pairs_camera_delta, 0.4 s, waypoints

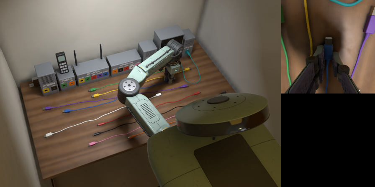R 162 -81 1721, -3 60 80, 43 73 -53, 14. Base. Camera 2123, 6 -61 -79

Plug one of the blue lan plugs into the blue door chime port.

position x=-25 y=-49 z=-48 rotation rx=+1.6 ry=-13.9 rz=-18.3 grip=-14 | base forward=+0 left=+0 turn_left=+0.0
